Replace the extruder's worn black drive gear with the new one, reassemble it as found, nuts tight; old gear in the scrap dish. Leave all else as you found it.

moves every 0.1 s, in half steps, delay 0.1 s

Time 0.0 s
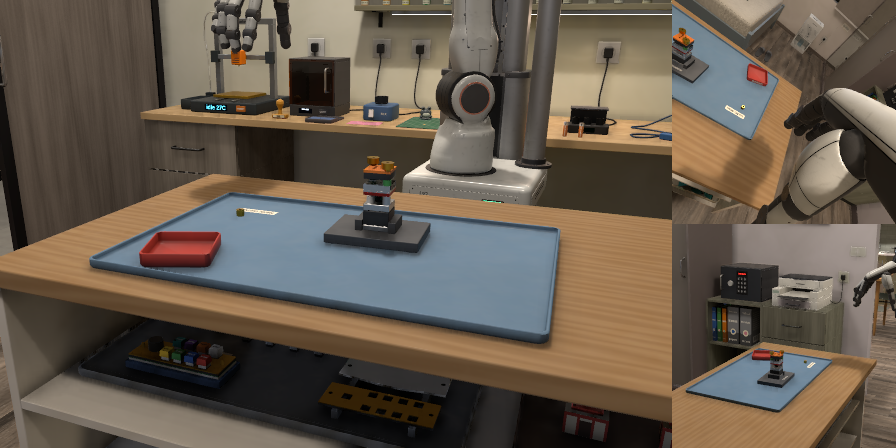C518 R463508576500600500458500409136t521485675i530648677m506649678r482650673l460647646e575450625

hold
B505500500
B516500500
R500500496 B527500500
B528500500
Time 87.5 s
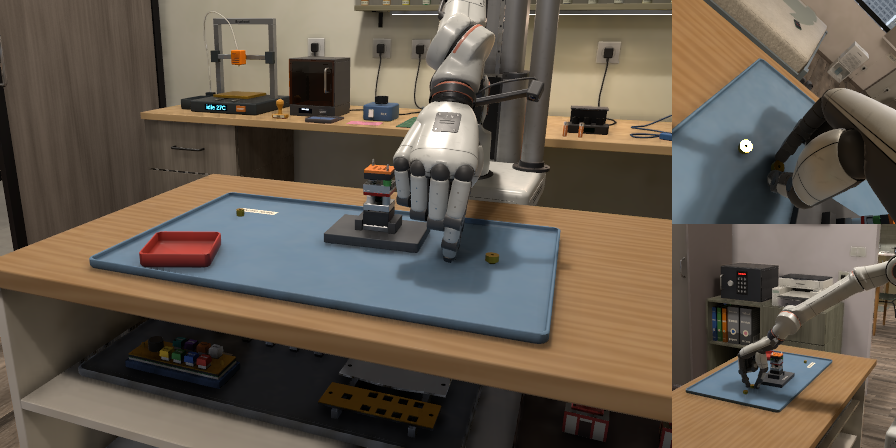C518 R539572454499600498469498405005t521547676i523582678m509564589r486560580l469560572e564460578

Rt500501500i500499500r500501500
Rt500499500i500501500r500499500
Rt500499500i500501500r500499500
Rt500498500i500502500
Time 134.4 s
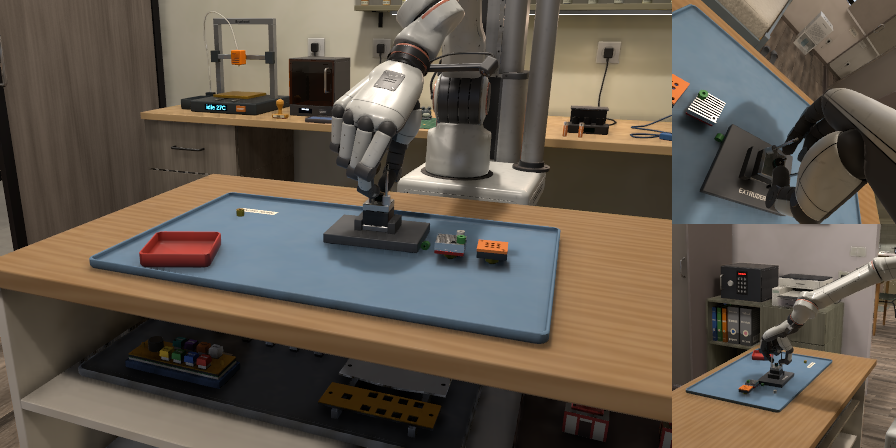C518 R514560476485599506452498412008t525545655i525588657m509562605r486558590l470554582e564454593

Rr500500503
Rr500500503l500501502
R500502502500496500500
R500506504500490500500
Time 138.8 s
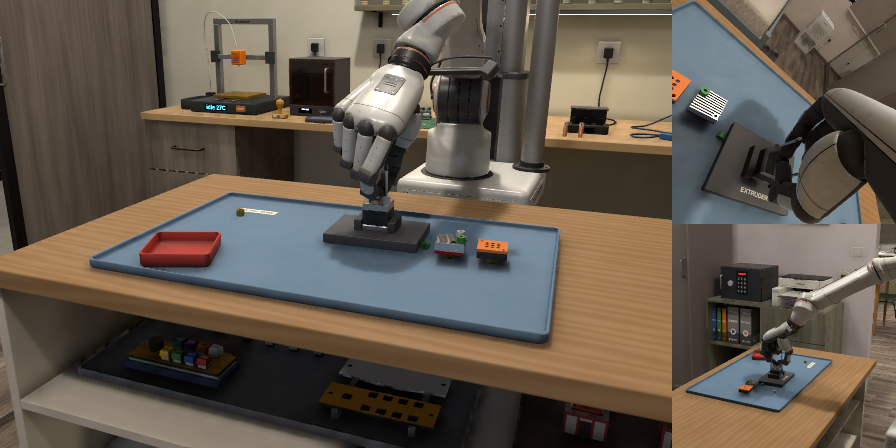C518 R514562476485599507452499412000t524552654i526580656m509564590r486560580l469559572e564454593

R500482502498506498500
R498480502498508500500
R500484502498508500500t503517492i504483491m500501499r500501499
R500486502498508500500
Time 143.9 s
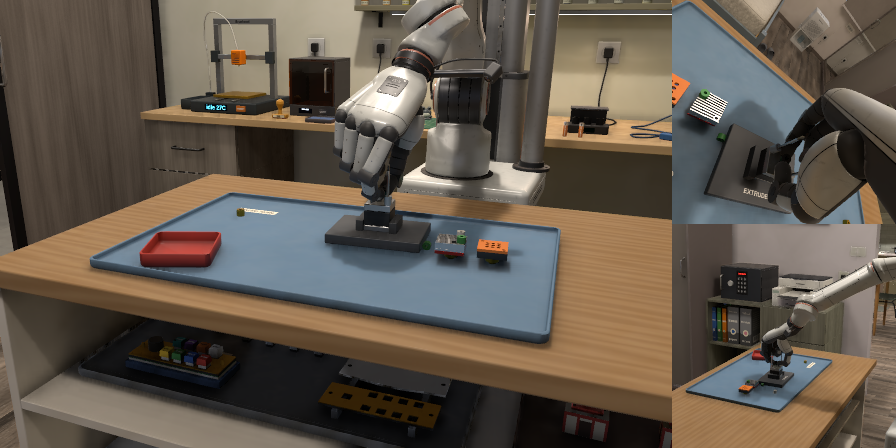C518 R515562476485599506449498414000t525551654i526581656m509562599r486557588l470557579e565454593

Rt501503499i501496499m500500496r499501496l500501497
Rt501504498i501495498m500500496r499501496l500501497
Rt501505498i501494498m500500496r499501496l500501497
Rt501506498i501494497m500501496l500501497
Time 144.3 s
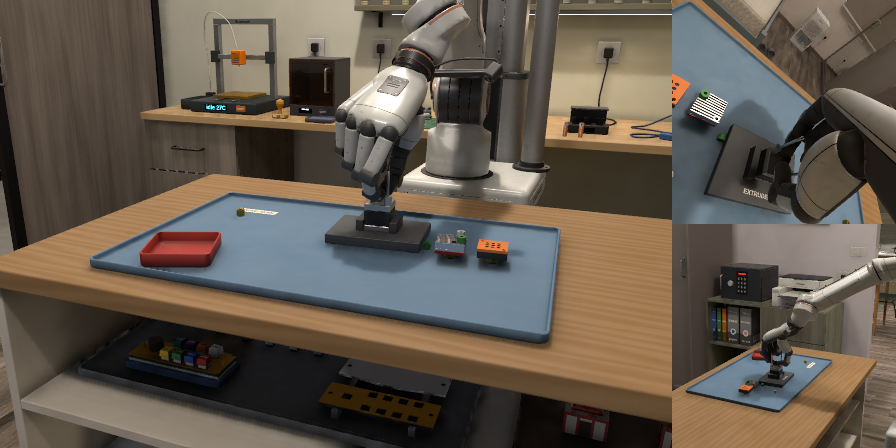C518 R515562476485599507449498414000t524551654i526581656m509562593r486558582l469558575e565454592

Rt501506497i501493496r500502498
Rt501507497m500502498r500502499
Rr500502499
R500494502i502492496r499502499
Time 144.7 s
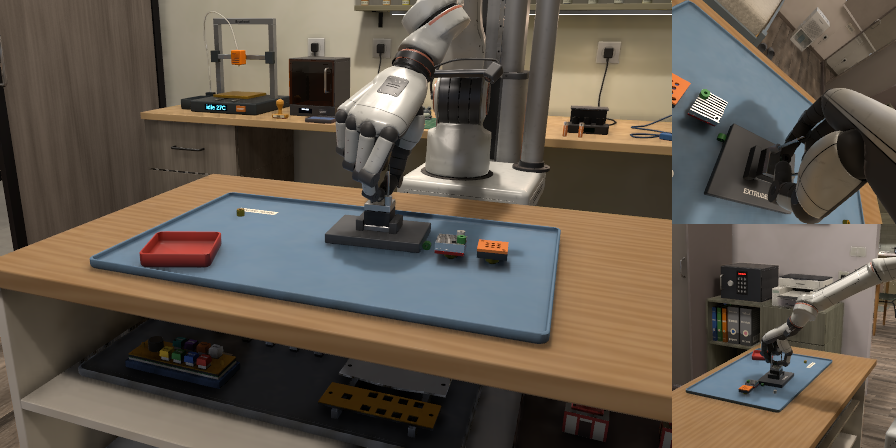C518 R515562476485599507449498414000t525552653i526580656m509564590r486560580l469559572e565454592

R500490502
R500486502
R500484504
R500490504
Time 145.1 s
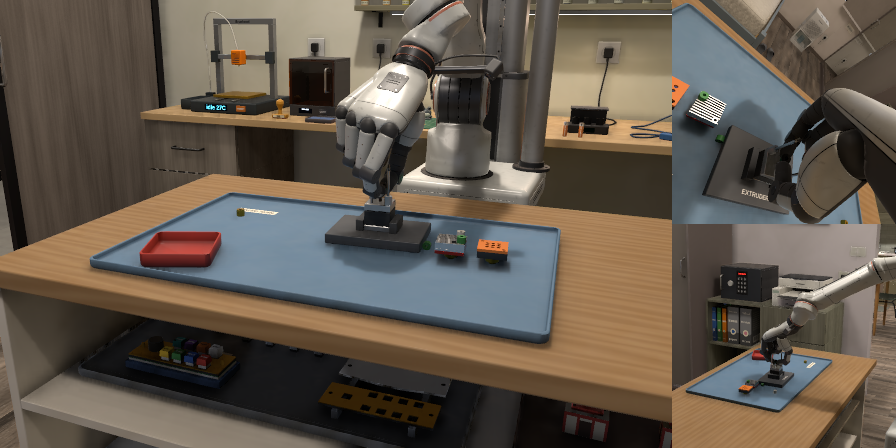C518 R515560476485599506449498414000t525552653i527580656m509564589r485561579l469559572e565454593

Rt500504499i500495498m500500499
Rt500502500i500497499
Rm500499500
Rt501503499i501496498m500499501l500500501
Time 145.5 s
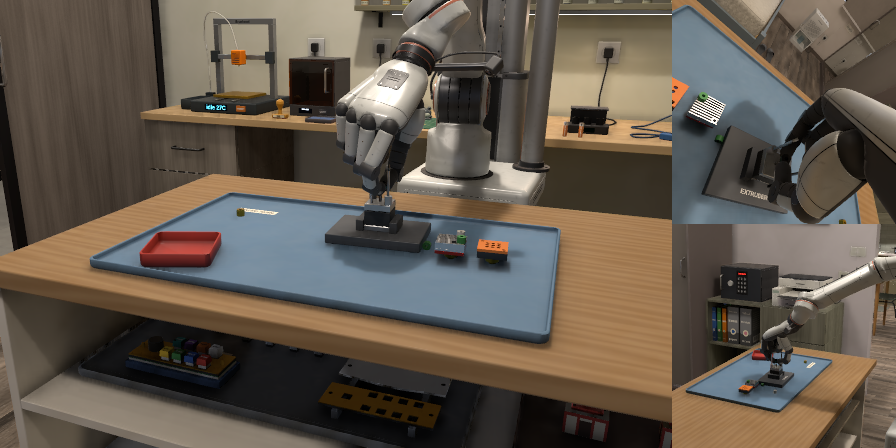C518 R515560476485599506449498414000t524552654i526580657m509564589r485561579l469559572e565454594

R500486502
R500466502
R494442501i500495498l501500500
R486424500m500501499
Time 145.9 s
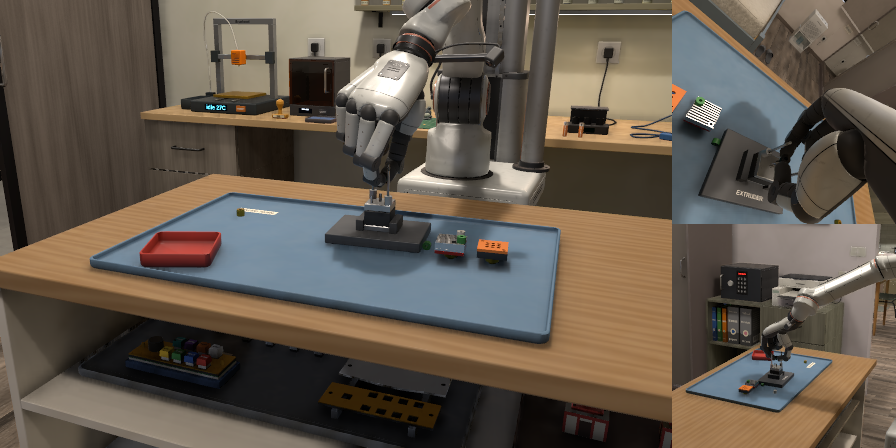C518 R515557476485599506449497414000t525551654i526581657m509564590r485561580l468559573e565453595

R457432489500504498500
R421462478500508498500t500504498
R399488475500510498500t500505498i501495497
R395496473500508498500t500506498i501494497
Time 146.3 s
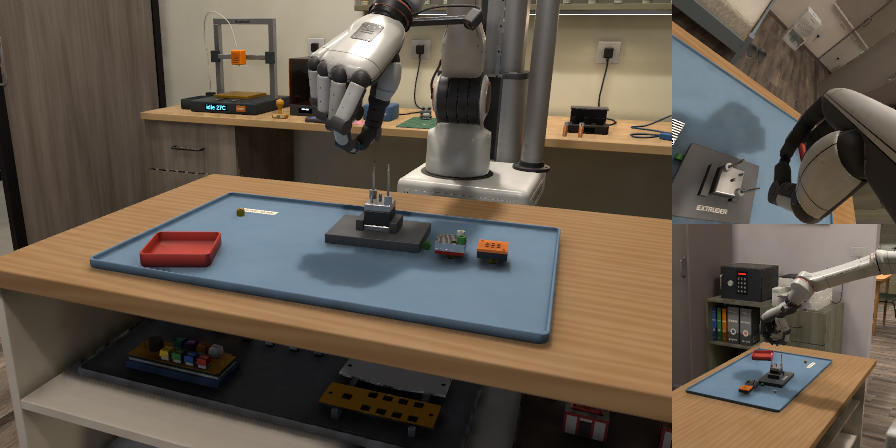C518 R503544472486599507446498416000t524551654i526580657m509564589r485561580l469559573e564454594

R393496473500508498500t501507497i501493496
R395498473498510498500t502508497i502492496
R395498473498510500500t502509496i502491495
R395500473498510500500i502490495
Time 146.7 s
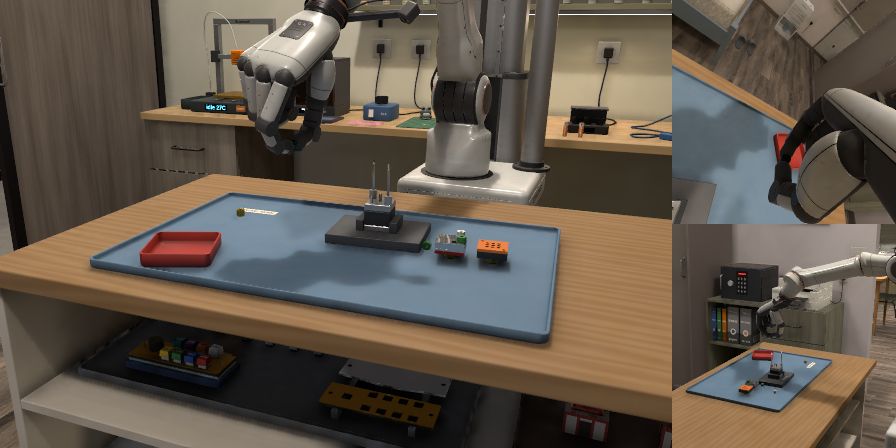C518 R480543466489599508441500420000t525552654i526580657m509564589r485561580l469559573e553459582

R395506473498510500500
R395516473498510500500
R405536474498508500500
R413556477498508500500
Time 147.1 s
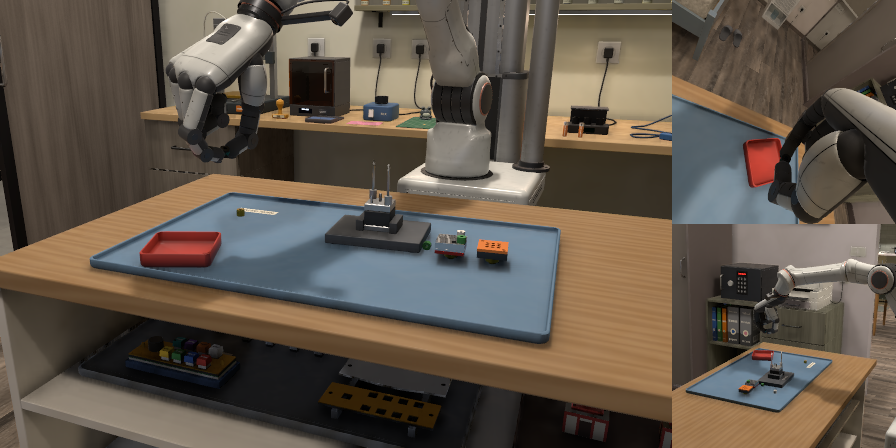C518 R457546460492599509435501424000t525552654i526580657m509564589r485561580l469559573e541470570

R436576483498510500500
R459586490498510500500
R477576494
R492556499498504502500
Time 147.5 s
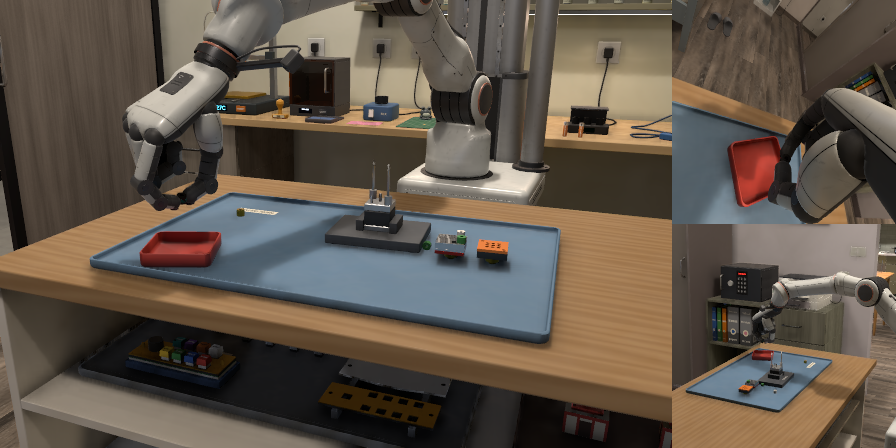C518 R445563457495599509430503428000t525552654i526580657m509564589r485561580l469559573e530483561

R500530500
Rt501507498i501492496l500500499
Rt501503499i501495498
R502498502i501496498
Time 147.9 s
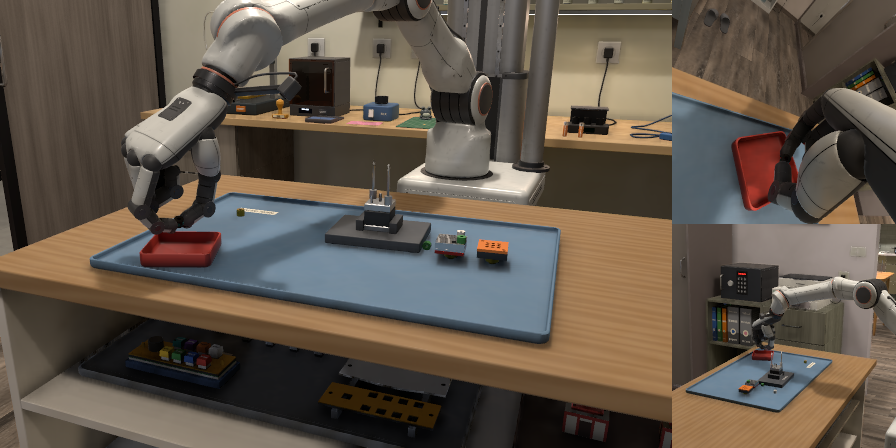C518 R444569457494599509429502429000t525552654i526580657m509564589r485561579l468559572e529485560

Rt500503499l501500500
R504504498
R503510492
R503518492
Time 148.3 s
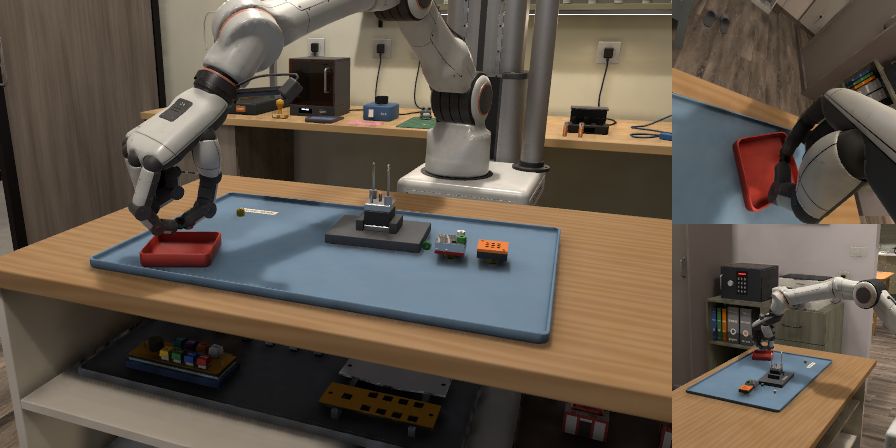C518 R444569456494599509429502429000t524551654i526580657m509564589r485561579l468559572e530485560

R502520496
R502520498498500500500
R500520500
R500512502
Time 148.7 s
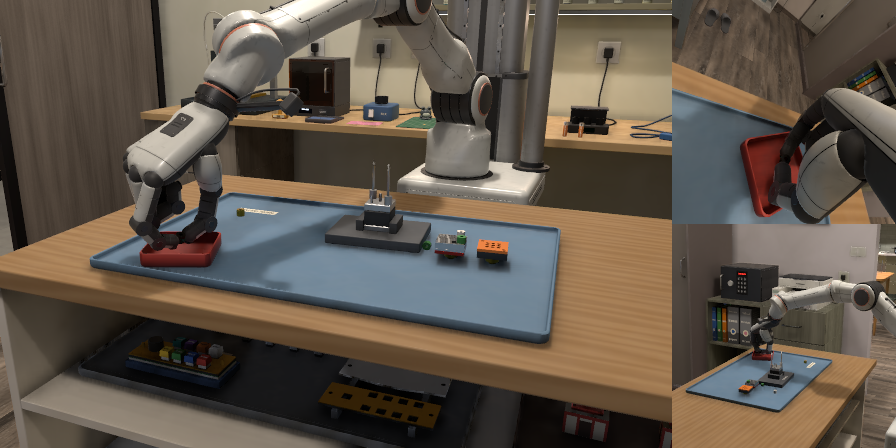C518 R444574455494599508429501429000t524551654i526580657m509564589r485561579l468559572e529487558

hold
hold
R500498502
hold
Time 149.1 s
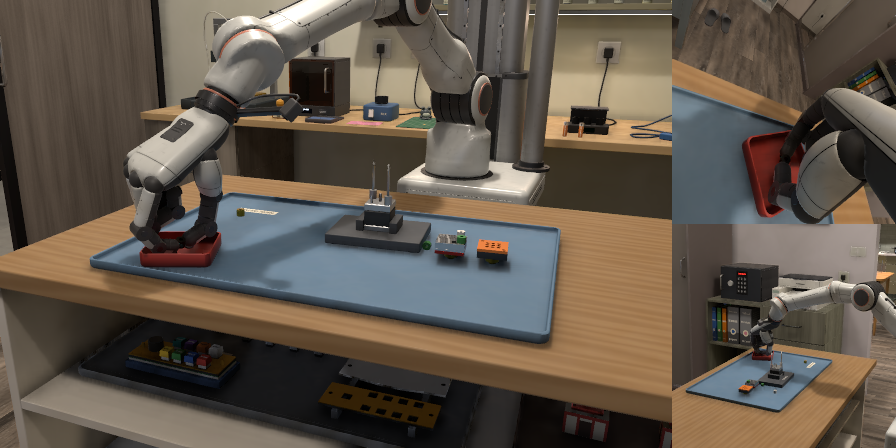C518 R444575455494599508429501429000t524551654i526580657m509564589r485561579l468559572e529488558

hold
R502498502
R502502502
R500508502
R500510502
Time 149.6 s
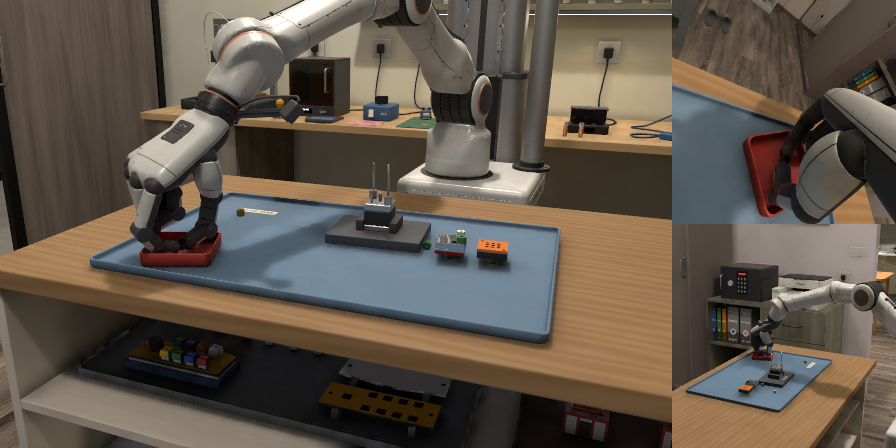C518 R444576455494599508429501429000t524551654i526580657m509564589r485561579l468559572e529488558

R500508502
R502498502t501505498
R502496502t501506498
hold
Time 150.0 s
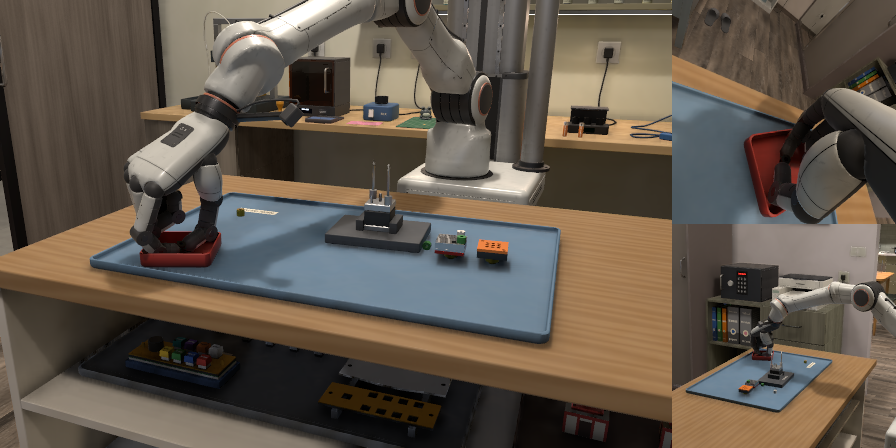C518 R444577455494599508429501429000t524551654i526580656m509564589r485561579l468559572e529488558

Ri500495498
hold
hold
Rt501503499i501497499
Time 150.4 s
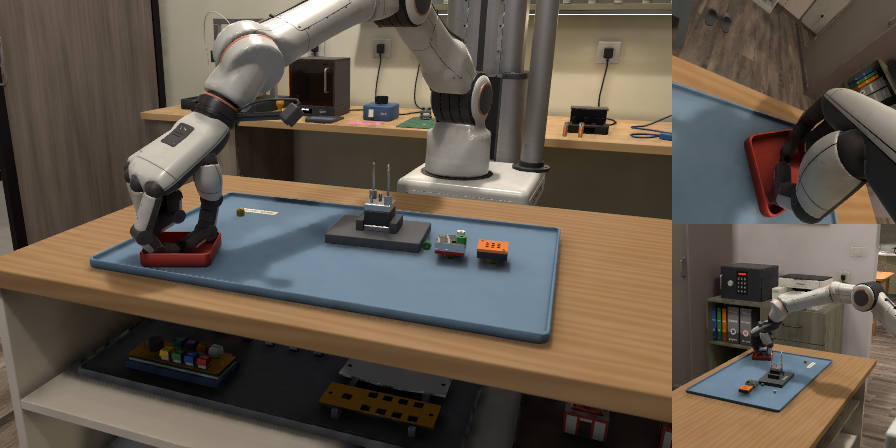C518 R444577455494599508429501429000t524552654i526580657m509564589r485561579l468559572e529488558

Rt500501500i500499500
Rt500499500i500501500l500500501
Rt500498500i500502500l500500501
Rt500498500i500502500l501500500
Rt500498500i500502500l501500500
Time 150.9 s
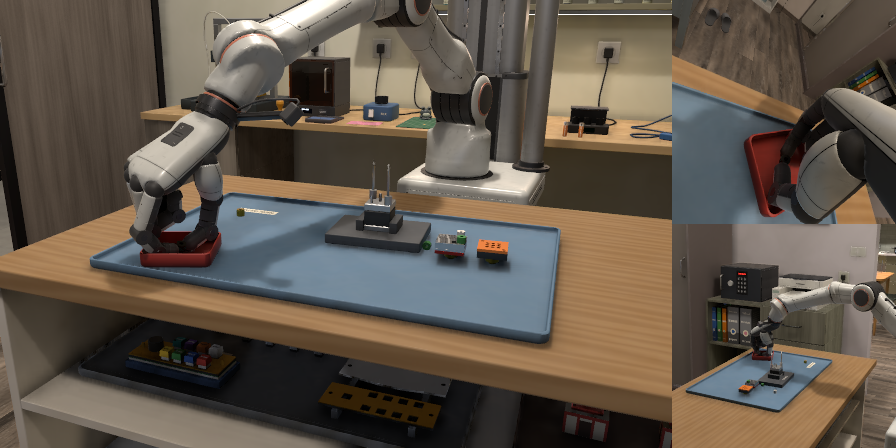C518 R444577455494599508429501429002t524550655i526582657m509564589r485561579l468559572e529488558

Ri499502500
Ri499502500
Rt500501500i499502500
hold
hold
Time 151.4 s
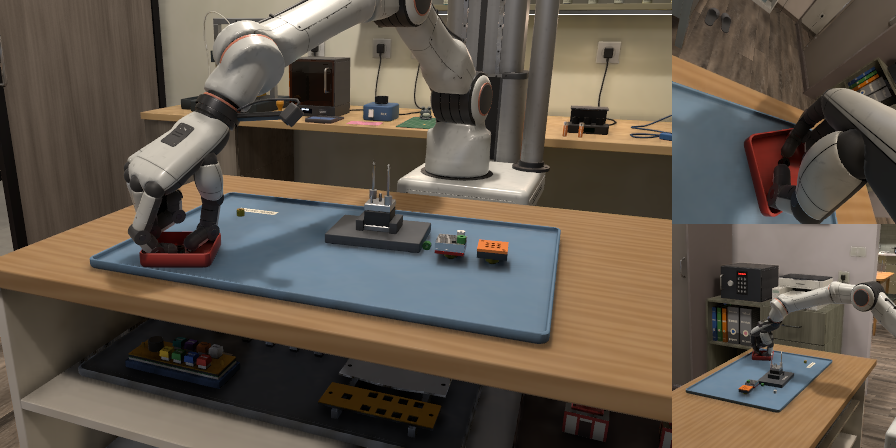C518 R444577455494599508429501429005t524548655i525583657m509564589r485561579l468559572e529488558

hold
Rr501500500l499500500
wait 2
R500482500t500496500i499506500m500499504r499499502l502498503
R502464504500498500500i499507500m500499508r499498506l502499504
R507450523500492502500t500496500i499504500m500499508r500495507l502498507
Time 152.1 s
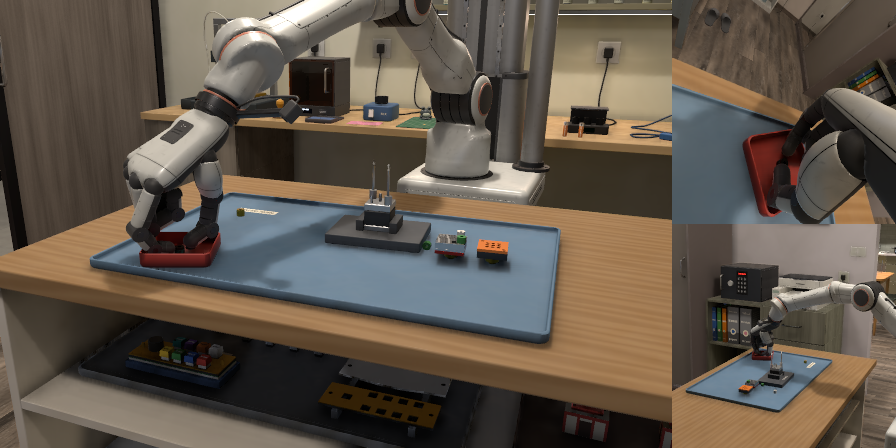C518 R444575455494599508429501429007t524547655i525588657m509564591r486560581l468558574e529488558

R513452549502486502500i500499500m499500509r500498508l501499504
R520464574500482502500i500498500m499499507r500500505l502497505
R526484592500478502500i500499500m500498506r500501505l501498504
R527494604502474502500m500499504r500500503
